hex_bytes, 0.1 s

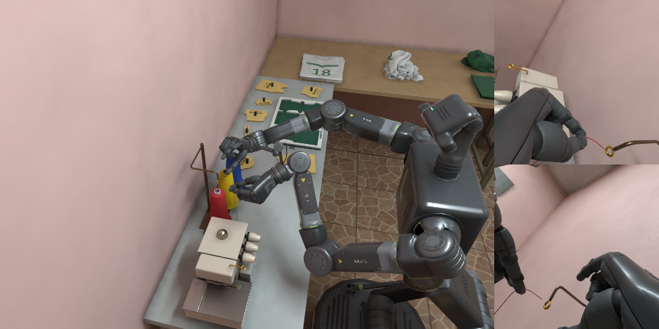R -73 799 891, -53 26 -80, -15 -97 -22, 48, tips 15 5 124, 15 92 125, 6 44 74, -10 40 66, -21 39 60. L -48 816 792, -89 35 29, 24 -18 95, 0, tips 15 -42 124, 17 -51 125, 6 -45 63, -10 -43 56, -22 -42 51. Base. Camera 1127, 0 67 74, 100 1 0

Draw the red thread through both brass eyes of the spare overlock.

800800800800800800A748008468008007C080080080080080080080080080080080080282C800800800FFF800800800800800800800800800800800800800800800800800800
